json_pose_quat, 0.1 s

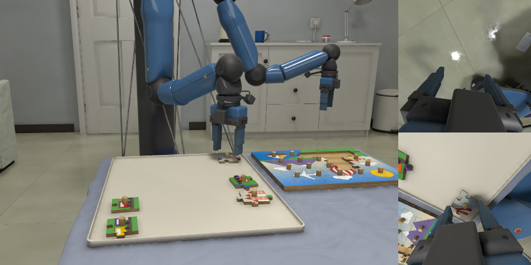R 367 -289 41, 0 0 -100, -99 10 0, 62. L 473 428 72, 0 0 -100, 0 -100 0, 94. Base. Camera 811 -1152 322, -51 82 -24, 85 53 0
{"right": {"position": [0.367, -0.289, 0.041], "rotation": [0.002, 0.669, -0.743, -0.001], "gripper": 0.062}, "left": {"position": [0.473, 0.428, 0.072], "rotation": [0.000, 1.000, 0.000, 0.000], "gripper": 0.094}, "base": [0.000, 0.000, 0.000]}

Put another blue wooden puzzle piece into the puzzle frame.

{"right": {"position": [0.366, -0.289, 0.028], "rotation": [0.002, 0.670, -0.743, -0.001], "gripper": 0.022}, "left": {"position": [0.473, 0.427, 0.072]}}
